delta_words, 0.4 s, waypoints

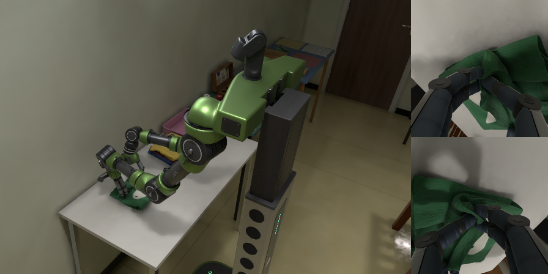R -245 1278 1508, 41 88 -23, 91 -39 16, 0, tips 0 -13 143, 12 1 146, -12 -1 145. L -304 1278 1390, 41 88 -24, -35 40 85, 0, tips 0 11 144, 12 -3 147, -12 -3 146. Base. Camera 1328, 4 55 83, 100 -8 0

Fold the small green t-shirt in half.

R up 2 away 2 tipnear 1 open 1t500508496i500498497m500499498 L left 1 up 4 away 3 tipaway 0 open 1t500491495i500504496m500504496 B500500500
